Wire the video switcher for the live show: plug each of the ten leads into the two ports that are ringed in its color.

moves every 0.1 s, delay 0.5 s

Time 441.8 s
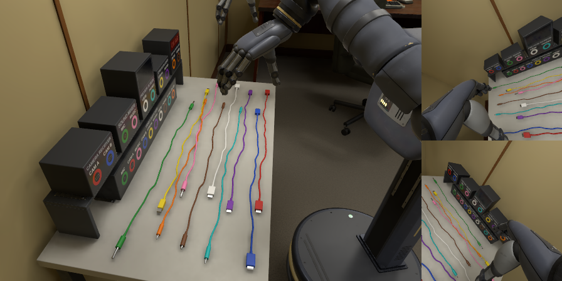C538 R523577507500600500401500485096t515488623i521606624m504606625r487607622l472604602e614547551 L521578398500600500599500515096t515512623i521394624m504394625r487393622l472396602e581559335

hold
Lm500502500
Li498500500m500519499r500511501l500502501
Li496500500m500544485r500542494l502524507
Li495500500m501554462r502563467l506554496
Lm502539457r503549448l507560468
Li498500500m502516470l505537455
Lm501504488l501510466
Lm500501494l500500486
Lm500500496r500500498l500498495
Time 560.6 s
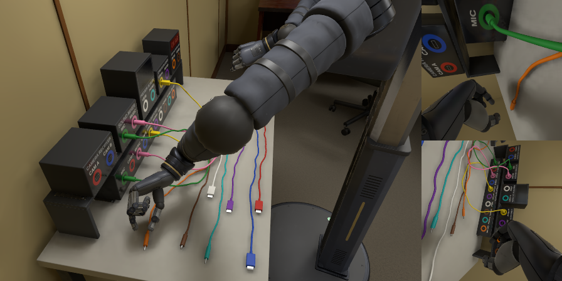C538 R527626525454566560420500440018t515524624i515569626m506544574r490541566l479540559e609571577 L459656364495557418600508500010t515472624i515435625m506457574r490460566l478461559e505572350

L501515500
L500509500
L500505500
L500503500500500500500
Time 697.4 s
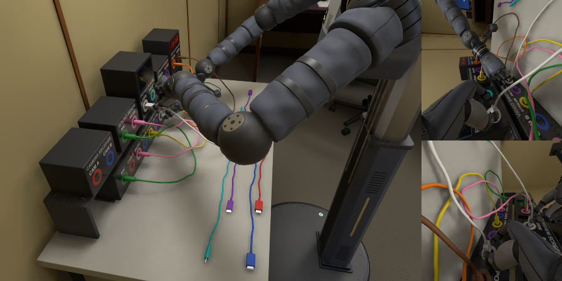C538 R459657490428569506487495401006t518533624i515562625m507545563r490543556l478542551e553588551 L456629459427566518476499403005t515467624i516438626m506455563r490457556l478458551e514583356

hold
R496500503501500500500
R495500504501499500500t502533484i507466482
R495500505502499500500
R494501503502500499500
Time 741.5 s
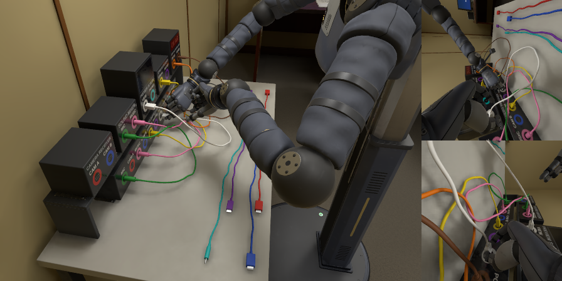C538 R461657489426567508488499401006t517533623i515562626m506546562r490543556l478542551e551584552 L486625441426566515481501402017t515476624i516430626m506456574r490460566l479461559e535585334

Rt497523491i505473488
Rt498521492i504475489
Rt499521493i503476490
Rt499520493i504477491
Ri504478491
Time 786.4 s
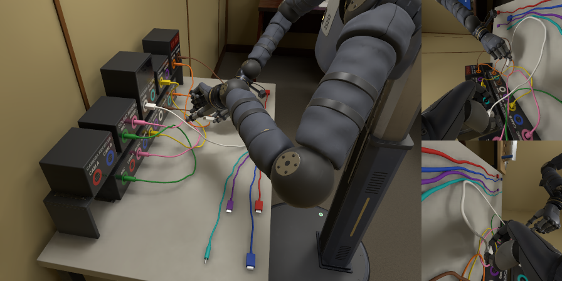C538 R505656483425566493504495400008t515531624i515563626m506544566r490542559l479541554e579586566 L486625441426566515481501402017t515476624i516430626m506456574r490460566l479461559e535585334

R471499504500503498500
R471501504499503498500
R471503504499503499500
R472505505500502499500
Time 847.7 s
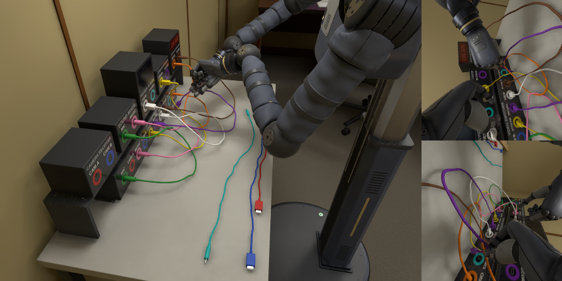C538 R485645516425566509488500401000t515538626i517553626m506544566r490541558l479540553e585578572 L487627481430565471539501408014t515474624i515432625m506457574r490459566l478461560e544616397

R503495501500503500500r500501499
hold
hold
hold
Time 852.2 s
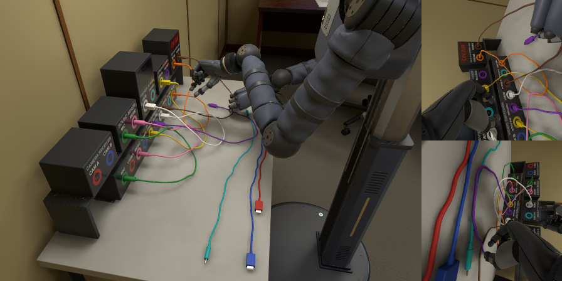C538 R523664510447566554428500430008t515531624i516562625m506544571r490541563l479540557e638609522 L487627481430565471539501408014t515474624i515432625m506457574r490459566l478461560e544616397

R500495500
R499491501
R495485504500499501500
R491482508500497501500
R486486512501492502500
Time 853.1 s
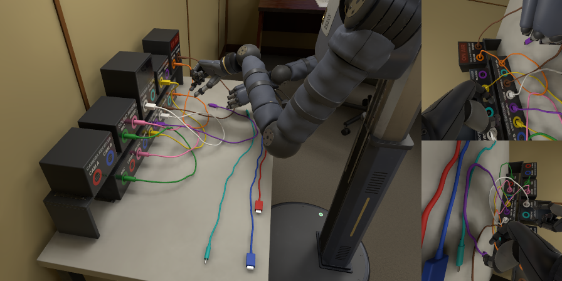C538 R521659511446565553429499429013t515527624i515566625m506543574r490541566l479540559e638608525 L487627481430565471539501408014t515474624i515432625m506457574r490459566l478461560e544616397

R490499509500494502500
R496500503500497501500
R499500501
hold
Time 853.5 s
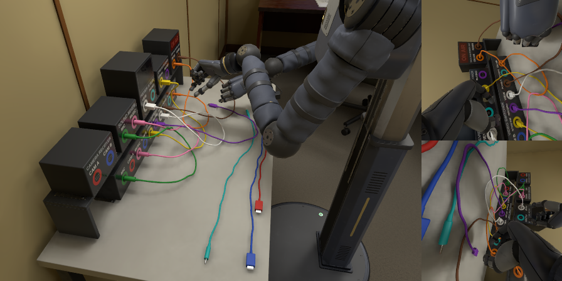C538 R514656516436562546441498420013t515527624i515566625m506543574r490541566l479540559e630603542 L487627481430565471539501408014t515474624i515432625m506457574r490459566l478461560e544616397

hold
R500503500499499499500t500505500i500496500
R501506500498497499500
R501512500495495497500i500496500
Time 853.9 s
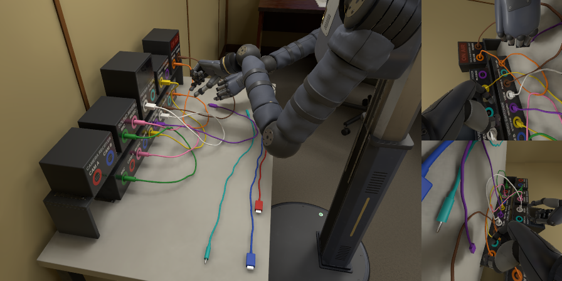C538 R509655520429559539450496414013t515527624i515566625m506543574r490541566l479540559e623599552 L487627481430565471539501408014t515474624i515432625m506457574r490459566l478461560e544616397

R501518501493494496500t500504499i500496499r500500499
R500520502495495497500t500501500i500498500r500499500
R500520502t500504499i500496499r500500499
R500515500t501509497i502492497m500500497r500500497l500500498
R500509499t500499500i500501500m500501500r499500500l500499501
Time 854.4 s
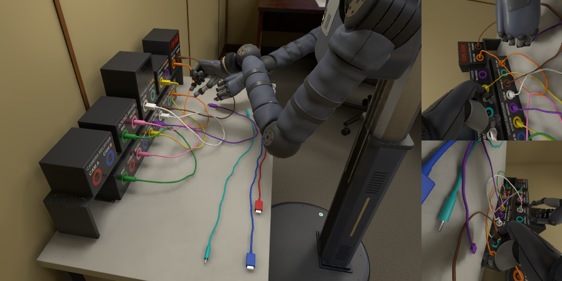C538 R509657521429560537451496413008t515530624i515564625m506543574r490541566l479540559e622598553 L487627481430565471539501408014t515474624i515432625m506457574r490459566l478461560e544616397

Rm500500501r500500501
Rt500498501i499503501l500500501
Rt502504499i501495498m500500498r500501498l501501498
Rt501496501i499501501m499500500r500500501l501500500
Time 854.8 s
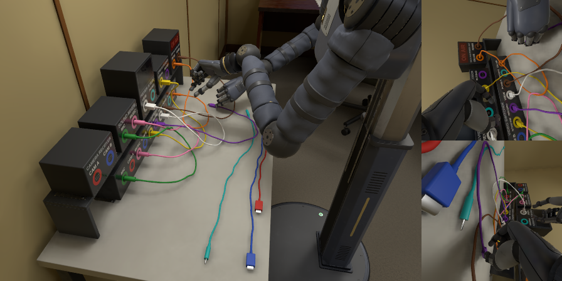C538 R509665521429565528457491410004t515533624i516560625m506543574r490540566l479540559e617596557 L487627481430565471539501408014t515474624i515432625m506457574r490459566l478461560e544616397

Rt501500501i499501501m500500501r500500501
R500501500500500499500t501501502i499500502
R500502501501500499500i500496500
Rt502504501i501495500
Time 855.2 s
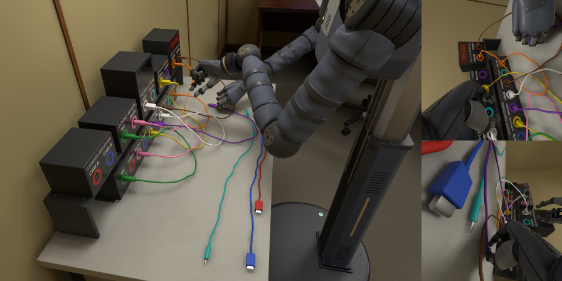C538 R509667521429565528457491410001t514536623i516560625m506543574r490540566l478539560e616598556 L487627481430565471539501408014t515474624i515432625m506457574r490459566l478461560e544615397

Rt502505500i501493500
Rt502505500
R500502501t502506498i501494498
Rt503511497i502490497m500500498r500500498l500500499
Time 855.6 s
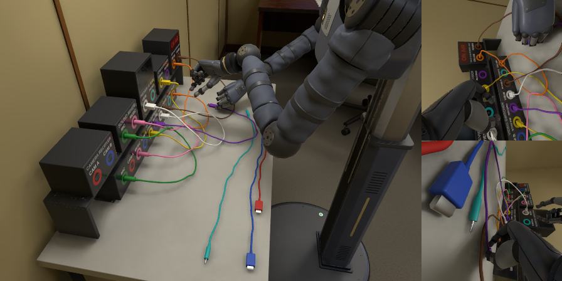C538 R509667521430565528457492410000t513537624i516559626m506543574r490540566l479539560e616598556 L487627481430565471539501408014t515474624i515432625m506457574r490459566l478461560e544616397

Rt503516495i503485495m500500497r500500497l500500497
R500501501i503484494m500500497r500500497
R500499500m500500497r500500497l501500497
R500496499m500500497r500500497
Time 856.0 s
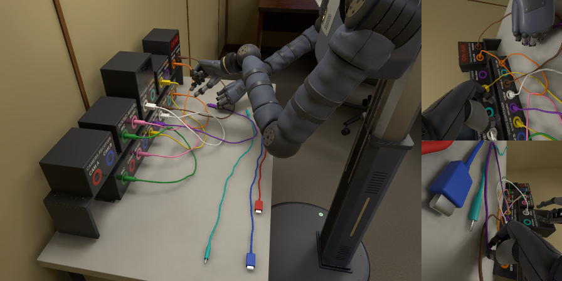C538 R509667521429565528457492410000t513539625i516556627m506543575r490540566l479539560e616597556 L487627481430565471539501408014t515474624i515432625m506457574r490459566l478461560e544616397

R500492498t502512496i502486495m500500497r500500497l501501498
R500488497t502509497i501490497m500500497r500500497l500500498
R500487497t502508498i501491497m500500497r500501498l500501498
R499489497m500501498
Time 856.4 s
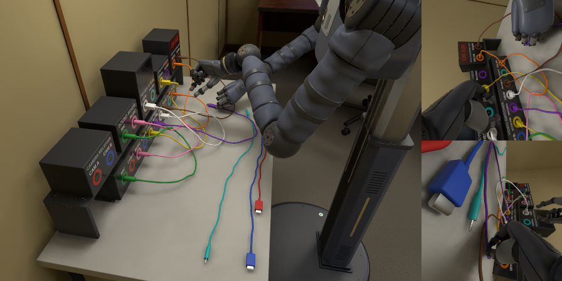C538 R509667521429565528457492410000t514541625i516556627m506544572r490540563l479539557e616597557 L487627481430565471539501408014t515474624i515432625m506457574r490459566l478461560e544616397

R499492498r499502500l500501500
Rt501508497r499501500
hold
hold
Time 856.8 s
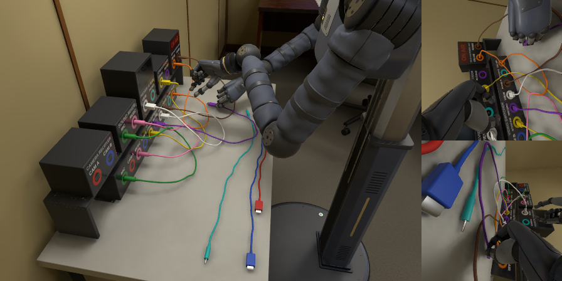C538 R509664520430565528457493410000t514541625i517557627m506544568r490540560l479539554e616596558 L487627481430565471539501408014t515474624i515432625m506457574r490459566l478461560e544616397

R500494499500499500500t501511497i501489497 L500501499
R499487499t502511497m500500499r500501499l500500499 L500502499
R498477499501497501500i502489496r500501498l500501499 L501504499
R496469498501496501500t502512496i502489496m500500498l500501499 L501505498
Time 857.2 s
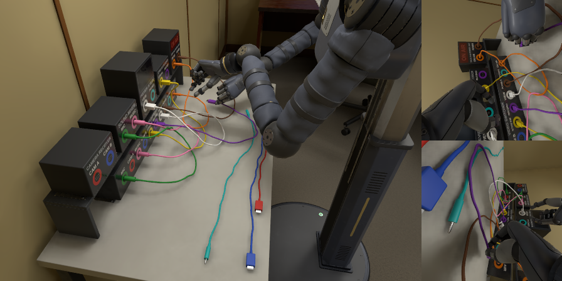C538 R509661519430565528457493410000t514541625i516556627m506545566r490542559l479540554e616595559 L487627481430565471539501408014t515474624i515432625m506457574r490459566l478461560e544616397

R493464496500495501500 L501507497
R490463495500494502500 L502509496
R486464493501493502500 L502512495
R482466492501492502500 L502513495
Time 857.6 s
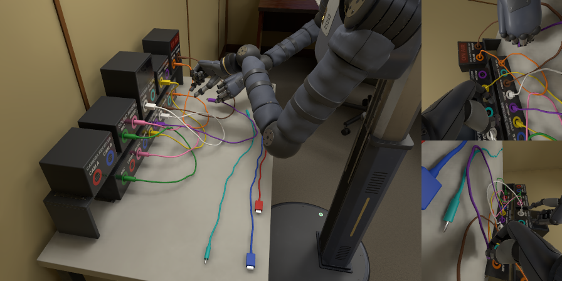C538 R509658519430565528458493410000t514540625i516555627m506545566r490542559l478541553e616593561 L487628481430565471539501408014t515474624i515432625m506457574r490459566l478461560e544616397

R477469493501492502500 L502513495
R473473494500492502500 L502513495
R467480498500494501500 L502512495
R463487501 L501510496
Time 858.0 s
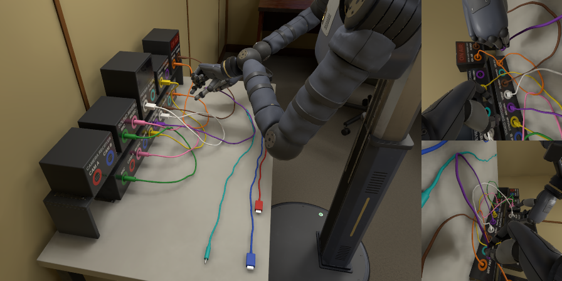C538 R506643518426563523465493407000t514540625i516556626m506545564r490542557l478542552e611584569 L488631480430565471539501408014t515474624i515432625m506457574r490459566l478461560e545616395

R462493503500499501500 L501508497
R464497503500499501500 L501506498
R473499503 L501504498
R483499502500499500500 L500503499
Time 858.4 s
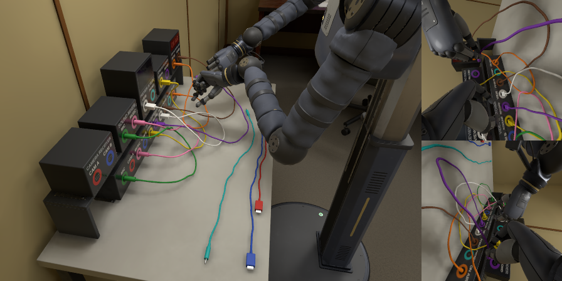C538 R496630514422561515476493403000t514540625i516556626m506545564r490542557l478542552e598573575 L489636477430565471539501408014t515474624i515432625m506457574r490459566l478461560e547617392

R493500501r500500499l500500499
hold
hold
hold
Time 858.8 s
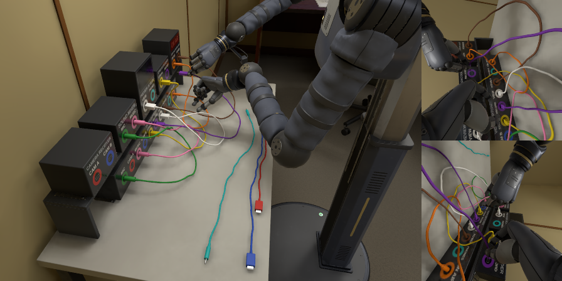C538 R480627515421560513479493403000t514540625i516556626m506545564r490542557l478542552e583569576 L489640476430565471539501408014t515474624i515432625m506457574r490459566l478461560e548618391

hold
L501500499
L502499499
L502498499
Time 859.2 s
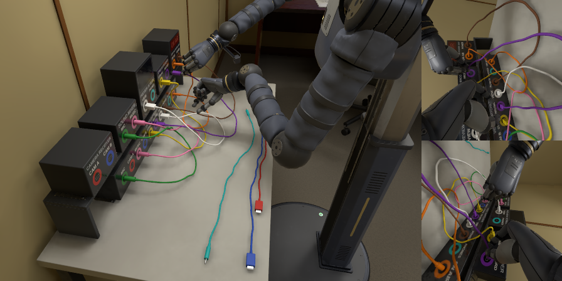C538 R476627516421560512480493402000t514540625i516556626m506545564r490542557l478542552e578567575 L489641476430565471539501408014t515474624i515432625m506457574r490459566l478461560e549618390

hold
hold
hold
R499500500
R498501500
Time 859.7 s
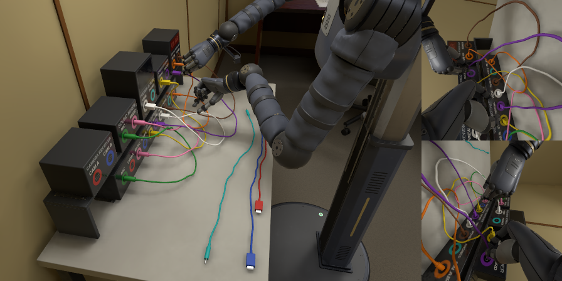C538 R476627516421560512480493402000t514540625i516556626m506545564r490542557l478542551e578567575 L489640476430565471539501408014t515474624i515432625m506457574r490459566l478461560e549618390

R496503500
R495504500
R495503500
R495502500
R496501500
R497500500
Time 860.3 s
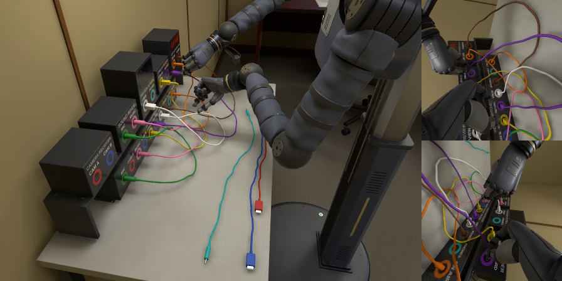C538 R476627516421560512480493402000t514540625i516556626m506545564r490542557l478542551e578567575 L490640476430565471539501408014t515474624i515432625m506457574r490459566l478461560e549618390

R498500500
R498500500
R497499500
R497499500
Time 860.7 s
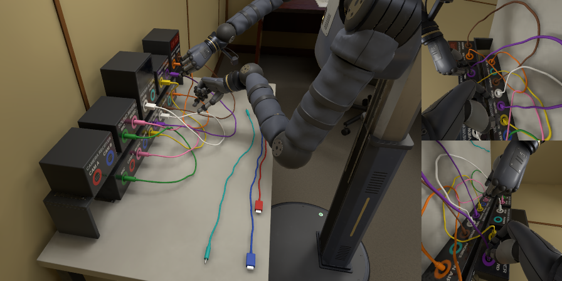C538 R473628516421560512479493402000t514540625i516556626m506545564r490542557l478542551e575567574 L490640476430565471539501408014t515474624i515432625m506457574r490459566l478461560e549618390

R498500501t502512496i502488496
R498500503501499500500t502514495i502486495m500500499
R497500502t502516494i502484494r500501499
Rt502518494i503483494
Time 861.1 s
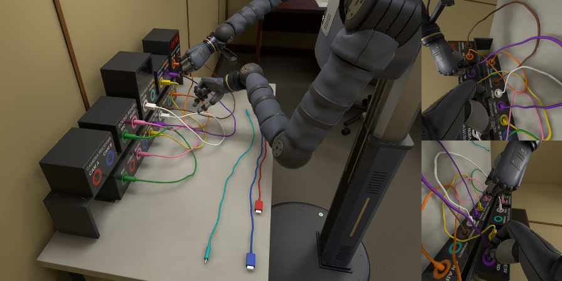C538 R472629516421560512480493402000t514540625i516556626m506545564r490542557l478542551e574567574 L490640476430565471539501408014t515474624i515432625m506457574r490459566l478461560e549618390

Rt502519493i503481493
Rt503521492i504480492
R497500501
hold
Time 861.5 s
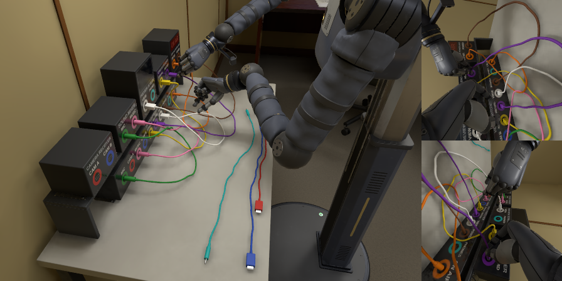C538 R472628516421560512480494402000t514540625i516556626m506545564r490542557l478542551e573566574 L490640476430565471539501408014t515474624i515432625m506457574r490459566l478461560e549618390

hold
hold
R496499501
R495499502t503520493i504481493
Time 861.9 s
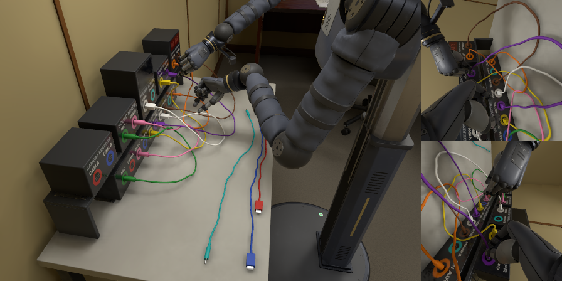C538 R472628516421561512481494402000t514540625i516555626m506545563r490543556l478542551e573566574 L490640476430565471539501408014t515474624i515432625m506457574r490459566l478461560e549618390

R494499502
R493499501
R493499502t501512496i498488495 L499501500
R493499503t500511497i496490496m500500502r500499502l501499501
R493499502t501510497m500500503r500499503l501499502
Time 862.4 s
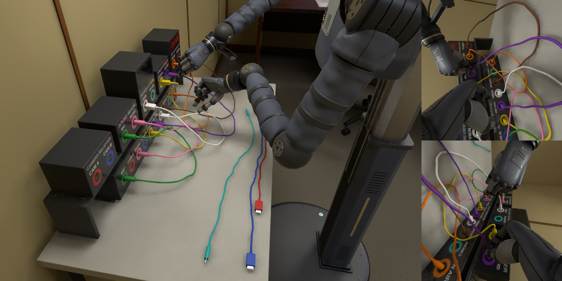C538 R472629517421561512481494402000t514540625i516555626m506545563r490543556l478542551e573565574 L490640476430565471539501408014t515474624i515432625m506457574r490459566l478461560e549618390

R494500500t501511497m500499503r500499503l501499502
Rt500512496i502490496
R498501501t500512495i502490496
Rt501512496m500501499r500500499l500501499
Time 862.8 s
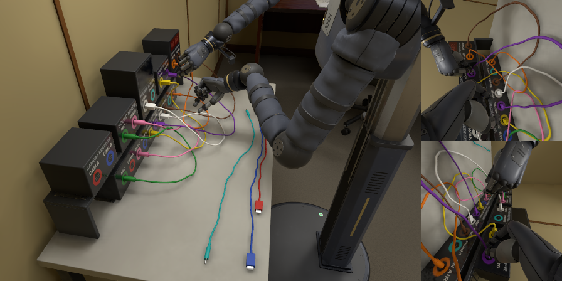C538 R471628517422561512480494402000t515542625i520554627m506545563r490543556l478542551e572564574 L490640476430565471539501408014t515474624i515432625m506457574r490459566l478461560e549618390

Rt501510496i502490497m500501498r500501498
Rt501511496i502489496m500501498r500501498l500501498
Ri501488496m500500498r500501498
Rt501512495i501487495
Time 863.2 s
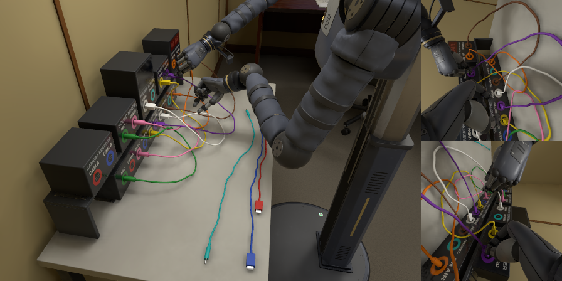C538 R469628517421560512481494402000t515543625i516552626m506544566r490542559l479540553e570564574 L489640476430565471539501408014t515474624i515432625m506457574r490459566l478461560e549618390

Rt502514495i502486495
Rt501513495i502487495
hold
Rt501505498i501496498
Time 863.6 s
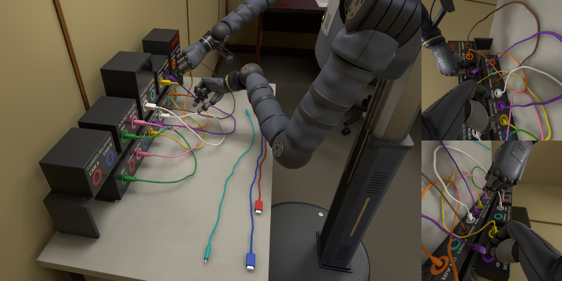C538 R469628518421560512481494402000t515543625i518553626m506545565r490543558l478541552e570564574 L490640476430565471539501408014t515474624i515432625m506457574r490459566l478461560e549618390

Rt501504498i501498499m500500502r500499502l501499501
Ri501497499m500500503r500499503l501499502
Rm500499503l501499503
Rm500499502l500500502
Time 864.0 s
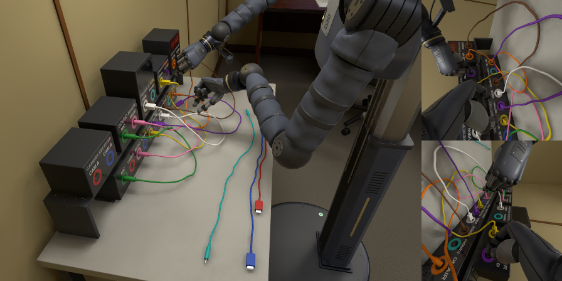C538 R469628518421560512481494402000t515542625i517552626m506545563r490543556l478541551e570564574 L490640476430565471539501408014t515474624i515432625m506457574r490459566l478461560e549618390

R502500499501499500500t500503499i500498499m500500502r500499501 L501498499
R503500499t500496500i499503500m500500504r500500502l500500502 L501495498
R506501499501498499500t500489500i499510500m500500506r500500502l500499504 L501490495
R510502499501496499500t500488500i499511500m500500506r500500502 L501483492
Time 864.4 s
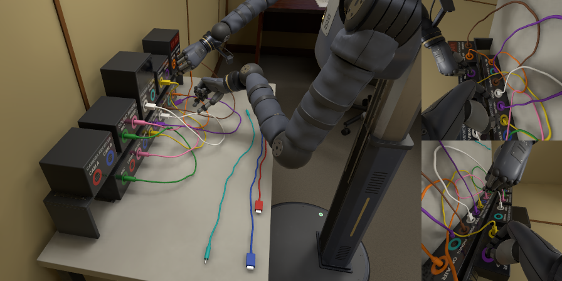C538 R469628518421560512480494402000t515542624i517553626m506544565r490542558l479541552e570564574 L490640476430565471539501408014t515474624i515432625m506457574r490459566l478461560e549618390

R515502499501494499500m500500503r500500502l501499503 L502476489
R519504498501493498500i499504500m500500501l500500502 L503470486
R522505498502492497500t500499500r500500502l500500501 L503470481e493497487
R524507498503491496500 L502474475500501500500
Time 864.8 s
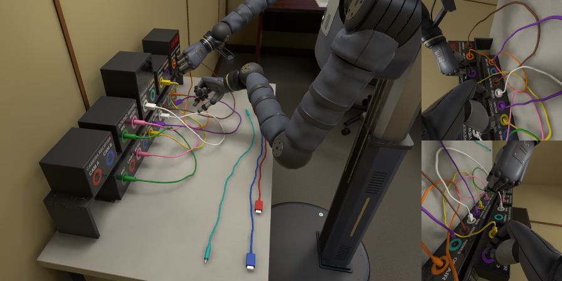C538 R470628518421560512481495402000t515541624i517554626m506544569r490541560l478540555e571564574 L490639475430565471539501408014t515474624i515432625m506457574r490459566l478461560e549618390

R523511498502491496500t500501500r500500502 L502482469500504500500
R519517498501493497500r500499501 L502490464499506500500
R512523499501496498500e494505497 L501496462499507500500
R505526500r500499501e495513496 L500499462500508500500
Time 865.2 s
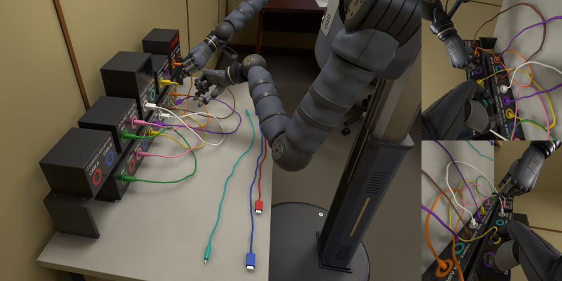C538 R476630517422562506489497401010t515529624i516564626m507544574r490542563l479539559e570557576 L491630471430565471539501408014t515474624i515432625m506457574r490459566l478461560e548617387

R500526501e495517495 L500501463500508500500
R497524500e494517494 L500501462500507500500
R495521500e494515494 L501502465500506500500
R495516500e493511494 L500501470500506500500
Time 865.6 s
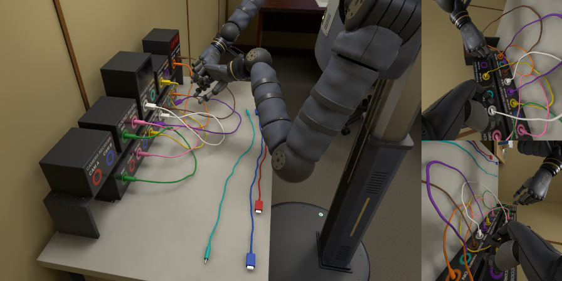C538 R485635516424565499501500400010t515530624i515565626m507544574r490541565l478539559e569550576 L492621458429565475534501406014t515474624i515432625m506457574r490459566l478461560e546615374

R496512500e494508495 L500501477500504500500
R497507500e496505497 L500500485500502500500
R498504501e497503498 L500500493500501500500
Re499501499 L500500498
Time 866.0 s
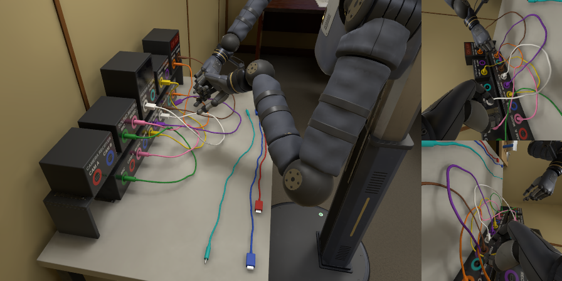C538 R486646516425566498502500400009t515530624i515565626m507544574r490540566l478539559e566557574 L492621442426565483523501403014t515474624i515432625m506457574r490459566l478461560e547607351

hold
hold
hold
Rt500504500i500496500
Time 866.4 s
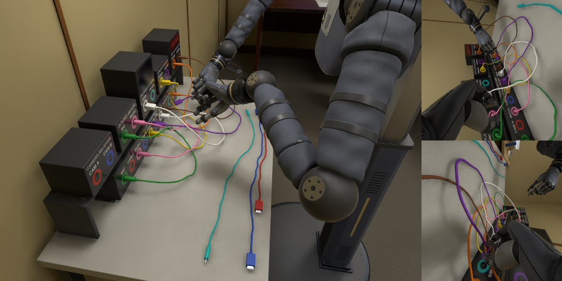C538 R484651516425566498502500400009t515530624i515565626m507544574r490540566l478539559e563560572 L492622432425565488517501401014t515474624i515432625m506457574r490459566l478461560e550599338

R501501500
Rt500504500i500495500
Rt500504500i501495500
Rt500504500i501495500
Rt500504500i501495500
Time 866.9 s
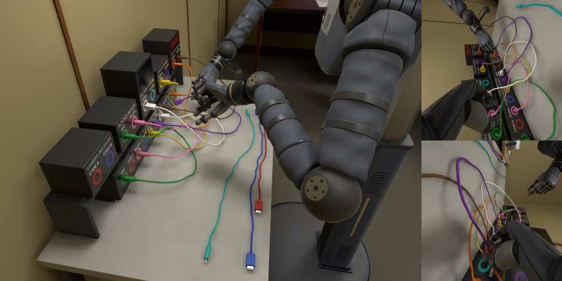C538 R484651516425566498502500400009t515530624i515565626m507544574r490540566l478539559e563561572 L492622432425565488516501401014t515474624i515432625m506457574r490459566l478461560e550598337

Rt500504500i500495500
Rt500504500i500495499
Rt500505500i501493499
Rt500507500i501493498
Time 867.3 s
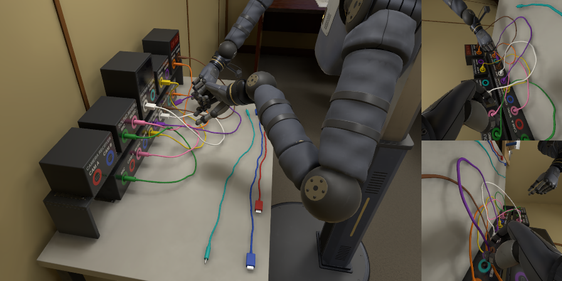C538 R484652516425566498502500400002t515535624i516559626m507544574r490540566l478539559e563561572 L492622432425565488516501401014t515474624i515432625m506457574r490459566l478461560e550598337

Ri501494499
Rt501508497i502491497r500500499
Rt502514495i503484495m500500497r500500497l501500498
Rt502519493i503481493
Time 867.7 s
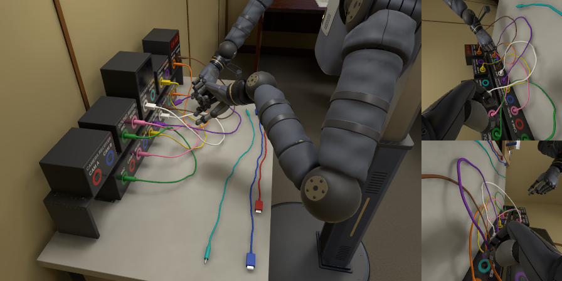C538 R484652516425566498502500400000t515537625i516555626m507544574r490540566l478539559e563561572 L492622432425565488516501401014t515474624i515432625m506457574r490459566l478461560e550598337

Rm500500497r500500497l501501497
Rm500500497r500500497
Rm500500497l500500498
Rm500500497r500500497l500500498
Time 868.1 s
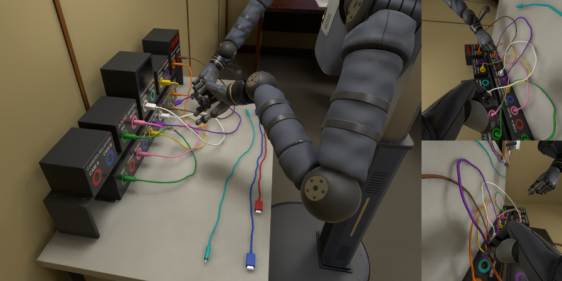C538 R484652516425566498502500400000t515539626i516554626m507544574r490540566l478539559e563561572 L492622432425565488516501401014t515474624i515432625m506457574r490459566l478461560e550598337

R500497500m500500497l500500498
R500494500m500500497r499500497l500501498
R501488499500501500500m500500497l500501498
R503482499500502501500m500500497r500501498l500501498
